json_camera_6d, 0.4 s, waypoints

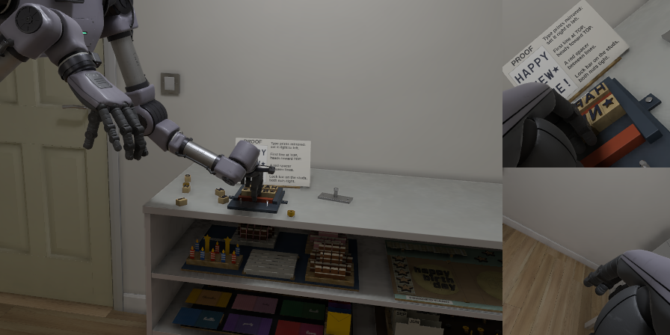R -249 -37 922, -3 97 26, 90 14 -40, 96, tips 15 -12 123, 26 105 124, 5 106 125, -16 106 122, -40 102 103. L 15 91 1678, 0 89 46, -18 46 -87, 25, tips 15 -27 124, 22 -67 125, 5 -67 126, -11 -40 66, -27 -37 60. Base. Camera 558, 4 -96 -26
{"right": {"position": [-0.249, -0.037, 0.922], "rotation": [0.424, -0.221, 0.878, 0.905, 0.139, -0.402], "gripper": 0.096, "thumb": [0.015, -0.012, 0.123], "index": [0.026, 0.105, 0.124], "middle": [0.005, 0.106, 0.125], "ring": [-0.016, 0.106, 0.122], "little": [-0.040, 0.102, 0.103]}, "left": {"position": [0.015, 0.091, 1.678], "rotation": [0.983, 0.085, -0.164, -0.184, 0.456, -0.871], "gripper": 0.025, "thumb": [0.015, -0.027, 0.124], "index": [0.022, -0.067, 0.125], "middle": [0.005, -0.067, 0.126], "ring": [-0.011, -0.040, 0.066], "little": [-0.027, -0.037, 0.060]}, "base": [0.000, 0.000, 0.000]}

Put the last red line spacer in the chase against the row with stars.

{"right": {"position": [-0.249, -0.037, 0.922], "rotation": [0.424, -0.222, 0.878, 0.905, 0.139, -0.402], "gripper": 0.096, "thumb": [0.015, -0.012, 0.123], "index": [0.026, 0.105, 0.124], "middle": [0.005, 0.106, 0.125], "ring": [-0.016, 0.106, 0.122], "little": [-0.040, 0.102, 0.103]}, "left": {"position": [0.017, 0.085, 1.681], "rotation": [0.981, 0.082, -0.173, -0.185, 0.642, -0.744], "gripper": 0.044, "thumb": [0.015, -0.017, 0.124], "index": [0.023, -0.075, 0.125], "middle": [0.005, -0.076, 0.126], "ring": [-0.011, -0.040, 0.066], "little": [-0.027, -0.037, 0.059]}, "base": [0.000, 0.000, 0.000]}
